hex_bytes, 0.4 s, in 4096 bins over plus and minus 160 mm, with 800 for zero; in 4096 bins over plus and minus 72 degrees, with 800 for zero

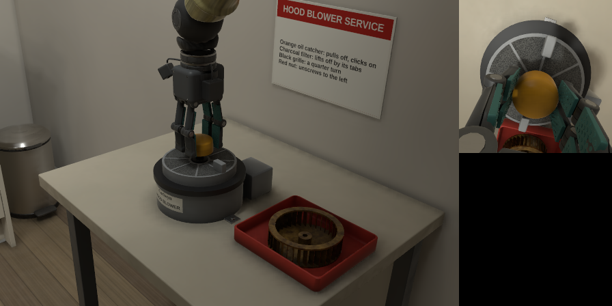R -49 401 878, 1 100 0, 74 0 67, 51. Camera 532, 1 44 90, 100 -2 0

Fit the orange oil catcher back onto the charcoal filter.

7D6806806800800801A57
